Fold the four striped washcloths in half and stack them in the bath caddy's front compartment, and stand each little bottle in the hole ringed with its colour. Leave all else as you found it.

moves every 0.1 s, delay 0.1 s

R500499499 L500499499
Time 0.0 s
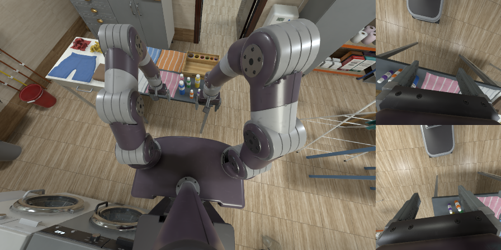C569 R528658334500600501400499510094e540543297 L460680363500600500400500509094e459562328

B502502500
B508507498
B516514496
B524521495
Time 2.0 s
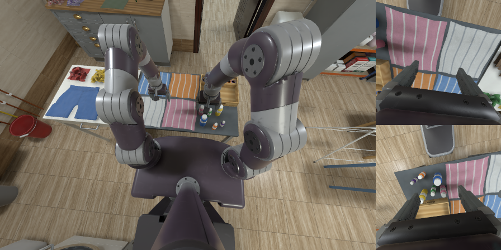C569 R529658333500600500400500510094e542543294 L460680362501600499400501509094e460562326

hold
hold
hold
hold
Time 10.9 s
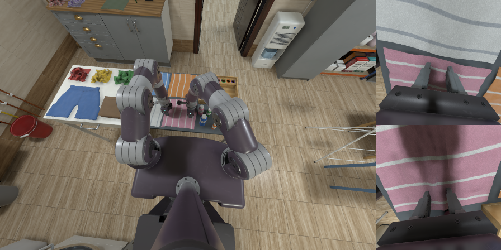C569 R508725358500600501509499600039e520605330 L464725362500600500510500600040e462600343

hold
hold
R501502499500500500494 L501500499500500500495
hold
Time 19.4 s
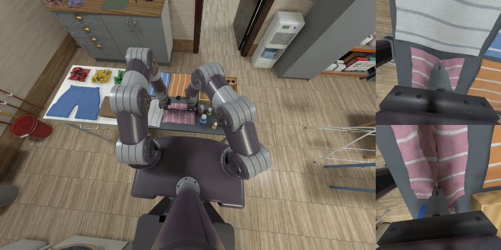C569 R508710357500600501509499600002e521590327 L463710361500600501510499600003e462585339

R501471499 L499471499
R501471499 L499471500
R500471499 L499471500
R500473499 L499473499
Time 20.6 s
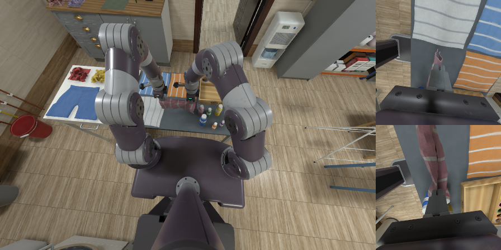C569 R507678357499600501509499600002e525566318 L462678362500600500510500600003e460560327

L500498499500500500500
L500499499
hold
hold
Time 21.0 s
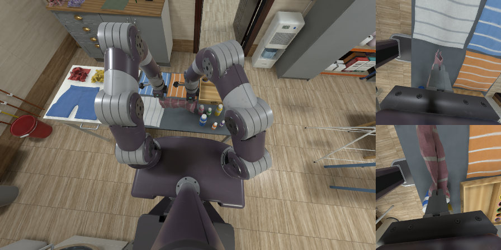C569 R507678357499600500509500600002e525566317 L462678362500600500510500600003e460560326

hold
hold
hold
hold
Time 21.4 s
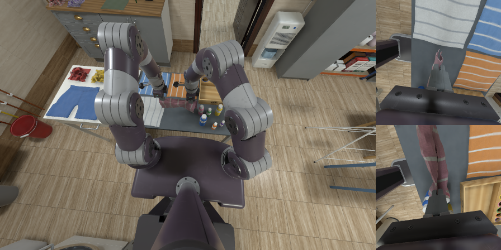C569 R507678357500600500509500600002e525566317 L462678362500600500510500600003e460560326

B503500500
B512500500
B525499500
B537499499
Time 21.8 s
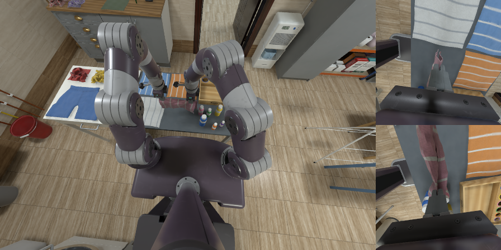C569 R507677358500600501509499600002e525566320 L462677362500600501510499600003e460560328

B546499499
B551499499
B552498499
B550498499
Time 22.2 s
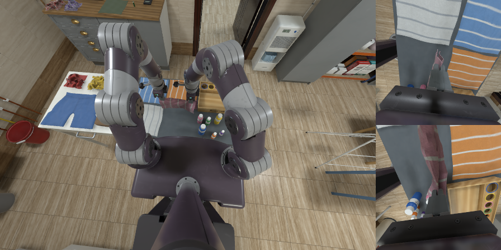C569 R507678358499600500509500600002e525566317 L462678362500600500510500600003e460560326

B543499499
B533500499
B522500499
B510499500
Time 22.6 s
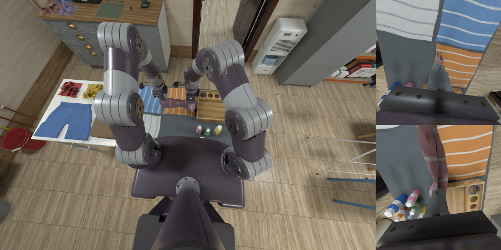C569 R507678356499600500509500600002e525566315 L462678360500600500510500600003e460560324

hold
hold
hold
R501501502
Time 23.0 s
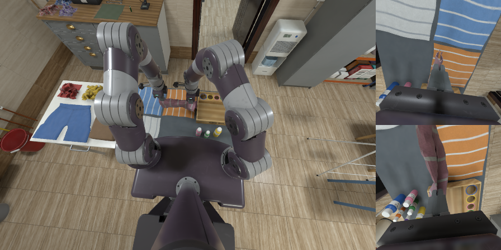C569 R507677357500600501509499600002e525565317 L462677361500600500510500600003e460559326

hold
hold
hold
hold
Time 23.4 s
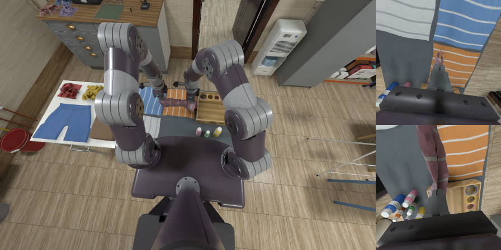C569 R507678357500600500509500600002e525566317 L462678361500600500510500600003e460560326

hold
L501499499
hold
hold
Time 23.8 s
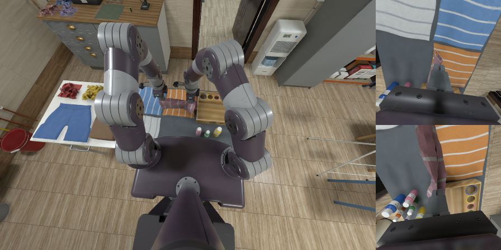C569 R507678357500600500509500600002e525566318 L462677362500600500509500600003e460560326

R502498498 L501498499
R503496497 L502497498
R505495497 L505495496
R507494496 L507494496
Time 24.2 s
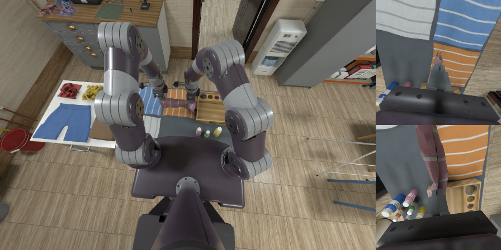C569 R508677357500600501509499600002e526565317 L463677361500600500509500600003e461559326

R509494496 L508494496
R510494496 L509494496
R510495495 L509495495
R511497495 L510496495500499500500
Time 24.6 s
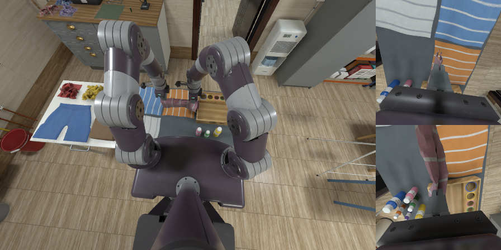C569 R510675356499600501509499600002e528563316 L465675360500600500509500600003e463558324

R513498495 L512498495
R515499495 L514499496
R518499495 L518499496
R521499495 L521499495
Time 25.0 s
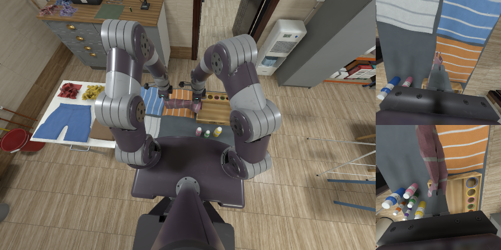C569 R515674355499600501509499600002e531561315 L470674358500600500509500600003e466557323

R524499494 L524499494
R526499494 L526499494
R529500494499500499500 L529499494
R530499495 L530500494
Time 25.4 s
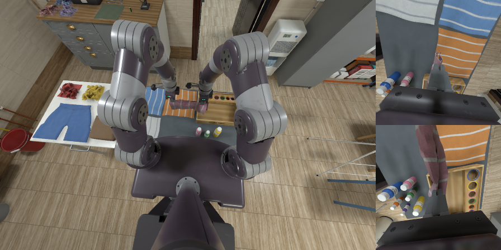C569 R525674352499600501509499600002e536559315 L480674357500600500509500600003e472557321

R531499494 L531500495
R532499494 L532499494
R532500493 L532499494
R531500493 L532499494
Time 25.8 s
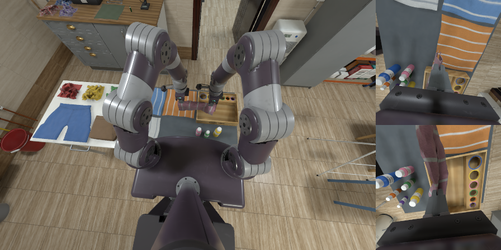C569 R538674350500600500509500600002e544557314 L493674354499600500509500600003e480558320

R531499494 L531500493
R530499494 L530500494
R528499494 L529500494
R526499494 L527499494
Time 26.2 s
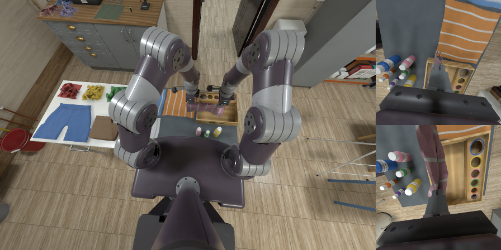C569 R554674348500600500509500600002e553556314 L508674352499600500509500600003e488559318

R524499494500500500500 L524499494
R522499494 L521500494
R518499495 L518500495
R515499495 L515500495
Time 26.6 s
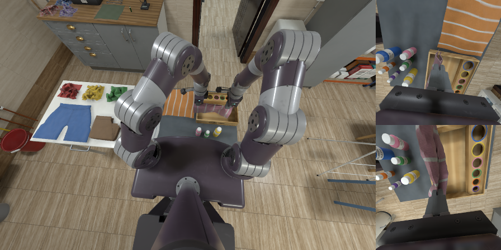C569 R565674345499600500509500600002e560556313 L519674350500600500509500600003e494561316

R512501495 L513501494
R511503494 L511503494
R510505494 L510505495
R509506494 L510507494
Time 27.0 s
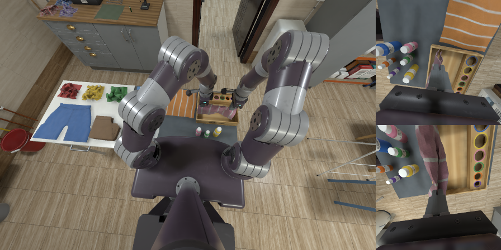C569 R571675343499600500509500600002e563556312 L526675347500600500509500600003e497563315

R508507494 L508507494
R506506494 L506506495
R504505496 L504505496
R502503497 L502503497
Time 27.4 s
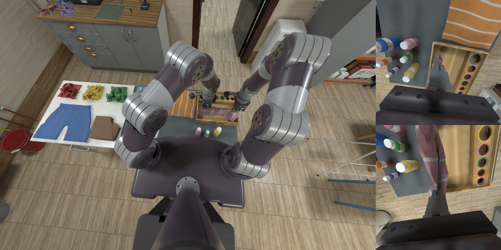C569 R575678341500600500509500600002e566558313 L530678345500600500509500600003e500565315

L500501498
R500499499
hold
hold
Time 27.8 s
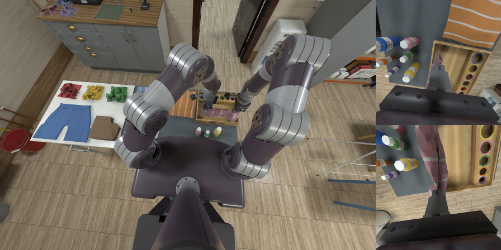C569 R576679341500600500509500600002e567559313 L531679345500600500509500600003e501566315

hold
hold
R498499499 L498499500
R497499499 L497499500
hold
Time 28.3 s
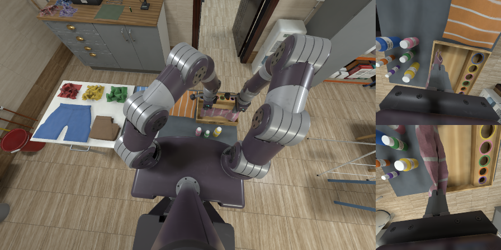C569 R576679341500600500509500600002e567559313 L531679345500600500509500600003e501566315

hold
hold
hold
R499501500 L499501499
R499503500 L499503499
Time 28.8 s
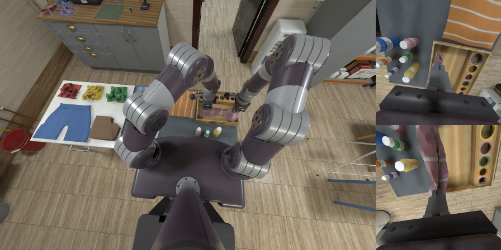C569 R575679341500600500509500600002e567559313 L530679345500600500509500600003e501566315

R499505500 L499506500
R499508501 L498509500
R499510501 L498511501
R500511501 L499511501
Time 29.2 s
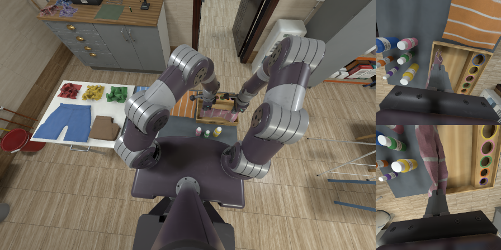C569 R575683342500600500509500600002e567561315 L530683345500600500509500600003e502568316

R500512501 L499511501
R499511501 L499511502
R499510502 L499511502
R499510503 L499511502
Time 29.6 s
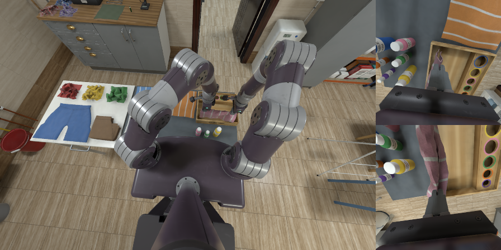C569 R575688342500600500509500600002e568566318 L530688347500600500509500600003e503573318

R499511504 L499511504
R500511505 L499511506
R500511506 L500511506
R500511507 L500511507
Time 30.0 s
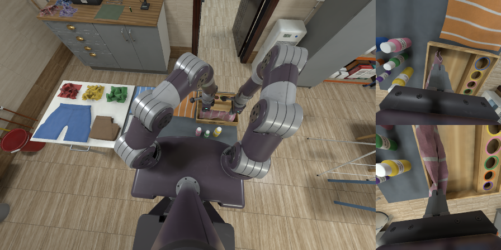C569 R576693344500600500509500600002e569570321 L531693349500600500509500600003e504578320

R500510508 L499511508
R500510509 L499511508
R500511510 L500511510
R500511511 L500511512
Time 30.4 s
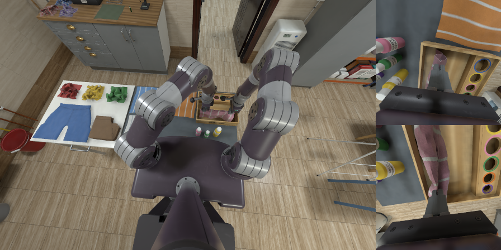C569 R576699349500600500509500600002e569576325 L531699353500600500509500600003e505583323

R500511512 L500511513
R500511513 L500511513
R500510513 L499511512
R500510512 L500510512
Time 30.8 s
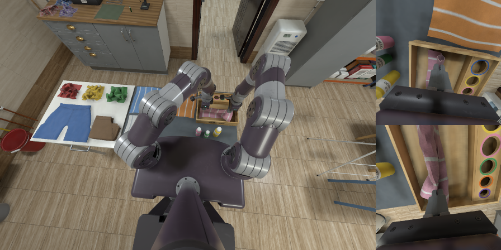C569 R576705355500600500509500600002e569583328 L531705359500600500509500600003e505590327

R501510511 L500510512
R501510511 L499510511
R500510511 L500510511
R500510512 L500510511
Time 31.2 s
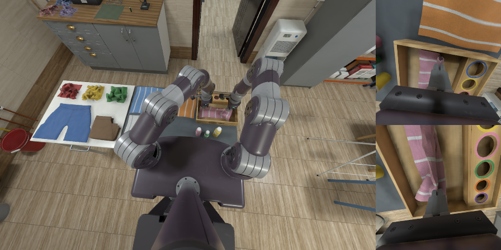C569 R577710360500600500509500600002e569589331 L532710364500600500509500600003e504597329

R501509511 L500510511
R501509510 L500509511
R500508509 L499509509
R500507508 L499508508
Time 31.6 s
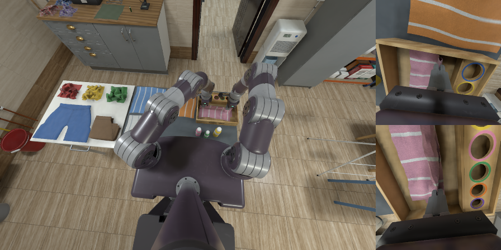C569 R578715365499600500509500600002e569595333 L533714370500600500509500600003e504605331

R500507507 L499507507
R500506507 L499506507
R500506506 L499506506
R500506506 L499506505
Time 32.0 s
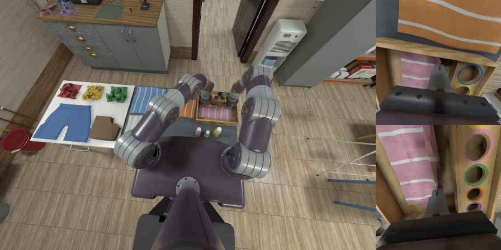C569 R578718369499600500509500600002e569600334 L533718373500600500509500600003e503611333

R500505505 L499505505
R500504504 L499505504
R500503503 L499503503
R499502502 L499501502
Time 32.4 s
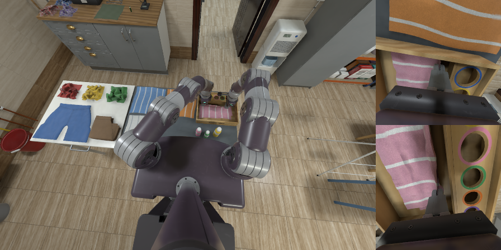C569 R578721371499600500509500600002e569604335 L533721375500600500509500600003e502617333

hold
hold
hold
hold
R500499499500500499513 L499500499500500500513
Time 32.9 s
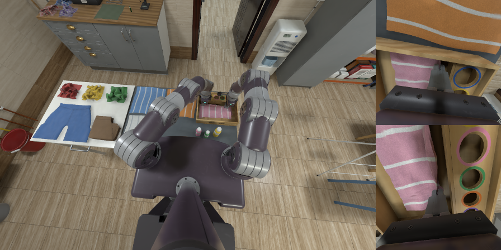C569 R578721372499600500509500600002e569605335 L533721376500600500509500600003e502618333

hold
hold
L499498499
R499499499
